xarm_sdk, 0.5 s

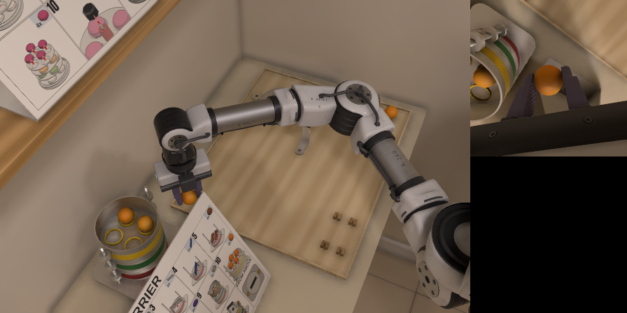R 786 32 1040, 0 0 -100, -62 -78 1, 34. Base. Camera 329 494 1954, 36 -52 -78, -85 -52 -5
arm.set_servo_cartesian([785.6, 31.6, 1040.0, 179.7, 0.0, -38.6])
arm.set_gripper_position(265)
base.move(0.0, 0.0, 0.0)

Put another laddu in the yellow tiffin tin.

arm.set_servo_cartesian([842.6, 155.5, 1058.9, 179.9, -0.3, -40.1])
arm.set_gripper_position(228)
